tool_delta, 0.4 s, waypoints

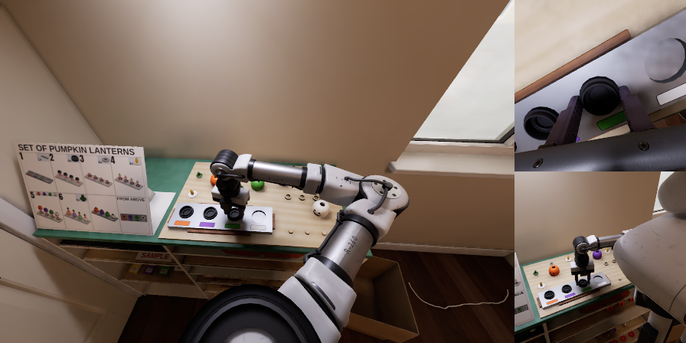R -82 526 350, 1 100 0, 95 -1 -33, 48. Base. Camera 1449, 0 68 73, 100 0 0

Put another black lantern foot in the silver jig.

R500500503500500500510 B500500500
